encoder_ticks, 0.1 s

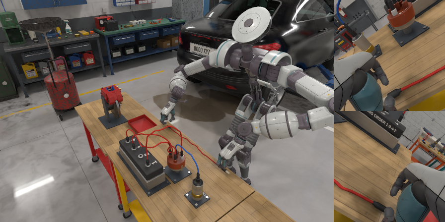R joints 50 60 -44 126 30 -73 55, 612 -261 42, 0 -1 -100, 100 1 0, 16, tips 24 33 133, 26 84 135, 9 55 93. L joints 117 71 -122 126 32 -53 80, 595 315 42, -2 0 -100, -100 -1 2, 16, tips 24 -33 133, 25 -84 135, 9 -54 93. Torso joints 468. Base. Camera 1385 904 1009, -47 -71 -52, -82 57 -4
2618,2726,1549,3480,2386,1221,2673,16,24,33,133,26,84,135,9,55,93,3374,2860,657,3483,2412,1449,2961,16,24,-33,133,25,-84,135,9,-54,93,468,0,0,2048

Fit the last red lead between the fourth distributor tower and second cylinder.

2617,2727,1550,3479,2386,1223,2673,17,24,32,133,25,85,135,9,55,93,3369,2860,661,3483,2409,1447,2962,16,25,-32,133,25,-84,135,9,-54,93,468,0,0,2048
